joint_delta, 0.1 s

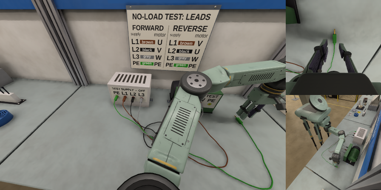R joints 15 108 91 64 73 97 94, 638 -471 71, -1 0 -100, 9 -100 0, 34. Torso joints 587. Base. Head 7 40. Camera 241 10 477, 76 9 -64, 12 -99 0

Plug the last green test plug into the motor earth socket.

R500497501501502496499500 B500500500
